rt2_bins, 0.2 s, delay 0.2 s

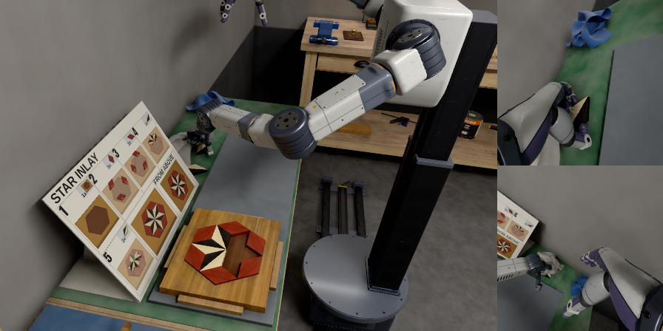R 516 70 443, 0 0 -100, 100 0 0, 96, tips 15 -12 123, 21 106 124, 4 106 125, -13 107 122, -28 104 102. L 638 92 1, 0 0 -100, -63 78 0, 30, tips 16 -16 107, 16 -78 108, 7 -44 74, -10 -40 66, -21 -39 59. Camera 305 1139 711, 13 -80 -58, -98 -19 4

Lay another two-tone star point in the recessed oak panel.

0 128 128 128 128 128 128 0 128 128 128 128 128 128 128 128 128 128 128 128 128 128 128 128 128 128 128 128 128 196 128 124 128 128 132 128 128 128 128 128 128 128 128 128 128
